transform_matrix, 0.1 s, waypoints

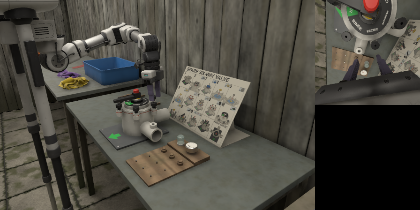R 510 -396 968, 3 -6 -100, 92 38 0, 50. Base. Camera -109 -1154 1310, 60 71 -37, 76 -65 -3
matrix: -0.384 0.923 0.026 0.510 0.921 0.385 -0.061 -0.396 -0.066 0.000 -0.998 0.968; gripper: 0.050
base: 0.000 0.000 0.000

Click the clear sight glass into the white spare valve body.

matrix: -0.384 0.923 0.020 0.518 0.921 0.385 -0.055 -0.457 -0.058 -0.003 -0.998 0.920
